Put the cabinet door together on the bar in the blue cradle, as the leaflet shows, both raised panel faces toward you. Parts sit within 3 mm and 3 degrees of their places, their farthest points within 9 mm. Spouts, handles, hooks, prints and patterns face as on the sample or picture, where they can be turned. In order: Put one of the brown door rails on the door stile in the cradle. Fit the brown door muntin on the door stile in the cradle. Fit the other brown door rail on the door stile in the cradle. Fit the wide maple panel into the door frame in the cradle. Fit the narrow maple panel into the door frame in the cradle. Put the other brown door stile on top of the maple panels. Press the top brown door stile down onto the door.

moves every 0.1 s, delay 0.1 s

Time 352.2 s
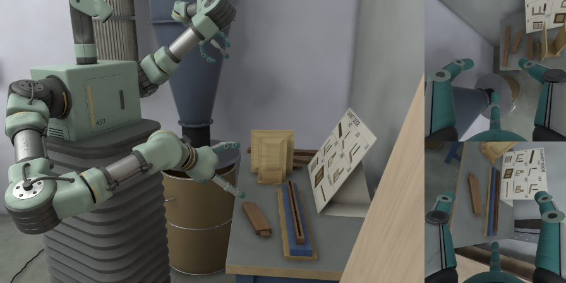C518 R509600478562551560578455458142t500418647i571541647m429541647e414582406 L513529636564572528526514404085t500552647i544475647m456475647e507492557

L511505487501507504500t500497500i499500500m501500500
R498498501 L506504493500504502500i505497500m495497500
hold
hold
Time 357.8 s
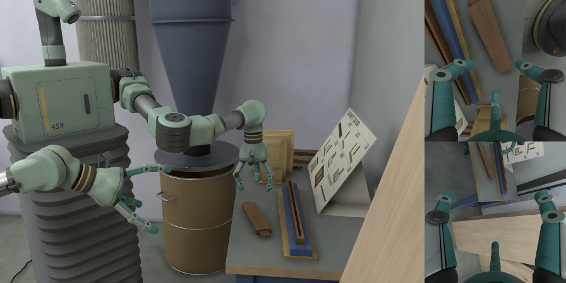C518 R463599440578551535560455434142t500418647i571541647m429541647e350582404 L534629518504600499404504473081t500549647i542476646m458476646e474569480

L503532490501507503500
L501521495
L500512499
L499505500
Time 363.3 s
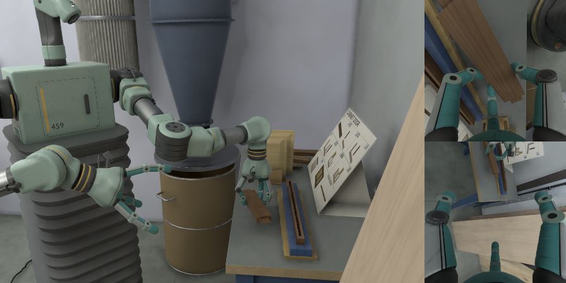C518 R463599440578551535560455434142t500418647i571541647m429541647e350582404 L535639514500600500402500482044t500539647i518481644m483481643e473575481

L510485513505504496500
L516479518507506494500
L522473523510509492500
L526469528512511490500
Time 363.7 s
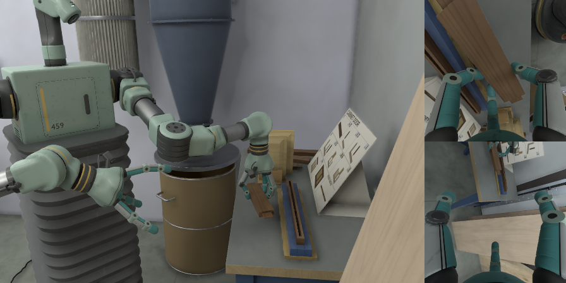C518 R463599440578551535560455434142t500418647i571541647m429541647e350582404 L540633519507599507401508489044t500539647i518481644m483481643e474576482

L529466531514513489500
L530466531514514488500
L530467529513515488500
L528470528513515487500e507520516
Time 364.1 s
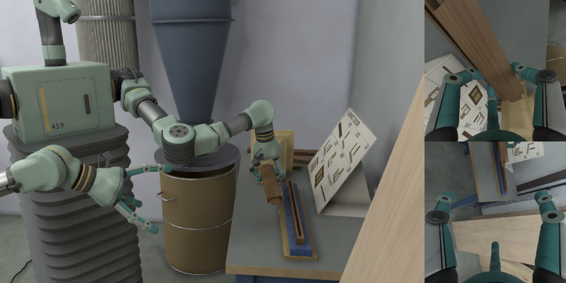C518 R463599440578551535560455434142t500418647i571541647m429541647e350582404 L552621530524595521403523509044t500539647i518481644m483481643e477580486

L526472526513515487500
L523474525512515487500
L521476524512516487500t500486496m501506499
L519478524512516487500t500507503i511496504m488494505
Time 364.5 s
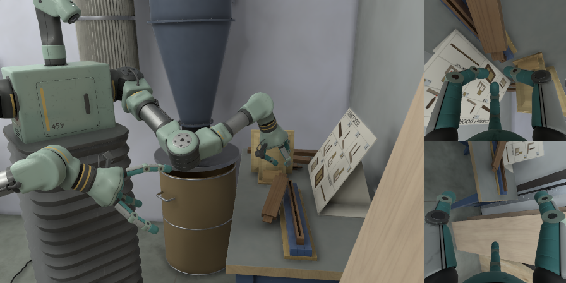C518 R463599440578551535560455434142t500418647i571541647m429541647e350582404 L562612539543586528411535531024t500523643i516490642m484490642e479587492

L517481522512516487500
L513485518510513489500
L507491511m496498501
hold
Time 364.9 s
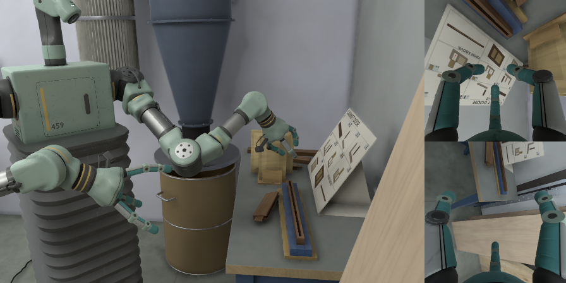C518 R463599441578551535560455434142t500418647i571541647m429541647e350582404 L568606545559575529423541549048t500532646i527484646m472484647e480595497

hold
hold
L496501499499500501500t500506500i506497500m495497500
L493504498497500503500t500514500i513493500m487493500
L488509494495500505500t500515500i514492500m486492500
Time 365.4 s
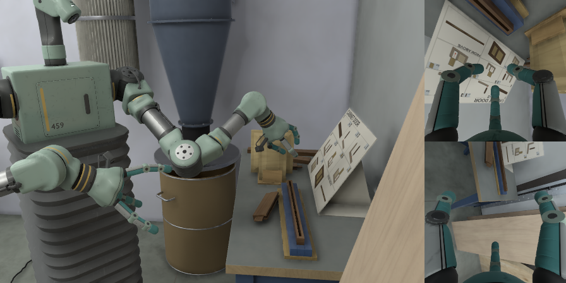C518 R464599440578551535560455434142t500418647i571541647m429541647e350582404 L568606545559575529423542549051t500534647i529483647m471483647e480595497

L484514490492500507500
L479521485490501510500
L476526481487501513500
L473530478486501515500t500501500
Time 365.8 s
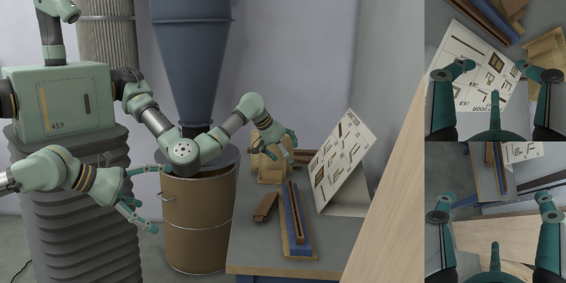C518 R463599441578551535560455434142t500418647i571541647m429541647e350582404 L563611542553582522420539546080t500548647i542476647m458476647e478592494

L472531476485500516500
L473532475485500516500
L474532476485500515500
L478533479487501514500
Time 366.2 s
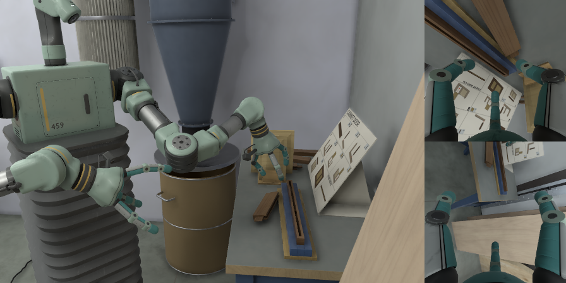C518 R463599440578551535560455434142t500418647i571541647m429541647e350582404 L553623534536593507414530541082t500549647i542476647m458475647e477586490

L483531483489501511500
L489527488493500508500
L493522492495500505500
L497516496
